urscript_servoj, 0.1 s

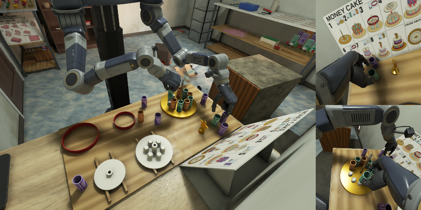R joints 11 59 -63 86 63 -69 12, 465 116 141, -19 19 -96, 59 81 4, 12, tips 15 28 124, 15 64 125, 7 45 63, -11 42 56, -22 42 51. L joints 27 51 -34 65 29 -67 20, 684 246 99, 8 -25 -97, -98 -18 -4, 25, tips 15 -19 124, 15 -74 125, 6 -43 74, -10 -40 66, -21 -39 59. Torso joints 521. Base. Camera 946 -282 607, -60 40 -69, 52 85 5
servoj([0.1862, 1.0305, -1.1059, 1.4957, 1.0913, -1.2034, 0.2076]) # right
rq_move(223) # right
set_thumb([0.015, 0.028, 0.124]) # right
set_index([0.015, 0.064, 0.125]) # right
set_middle([0.007, 0.045, 0.063]) # right
set_ring([-0.011, 0.042, 0.056]) # right
set_little([-0.022, 0.042, 0.051]) # right
servoj([0.4790, 0.8900, -0.5896, 1.1350, 0.5111, -1.1676, 0.3439]) # left
rq_move(188) # left
set_thumb([0.015, -0.019, 0.124]) # left
set_index([0.015, -0.074, 0.125]) # left
set_middle([0.006, -0.043, 0.074]) # left
set_ring([-0.010, -0.040, 0.066]) # left
set_little([-0.021, -0.039, 0.059]) # left
set_torso([0.521])
set_base([0.000, 0.000, 0.0000])

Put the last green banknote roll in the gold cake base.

servoj([0.1978, 0.9721, -1.1348, 1.4775, 1.0586, -1.1550, 0.1718]) # right
rq_move(255) # right
set_thumb([0.016, 0.042, 0.121]) # right
set_index([0.017, 0.051, 0.121]) # right
set_middle([0.007, 0.044, 0.063]) # right
set_ring([-0.011, 0.043, 0.056]) # right
servoj([0.4883, 0.8711, -0.6157, 1.1177, 0.5159, -1.1247, 0.3436]) # left
rq_move(203) # left
set_thumb([0.015, -0.025, 0.124]) # left
set_index([0.016, -0.069, 0.125]) # left
set_middle([0.006, -0.043, 0.073]) # left
set_ring([-0.010, -0.040, 0.065]) # left
set_torso([0.522])
set_base([0.000, 0.000, 0.0001])
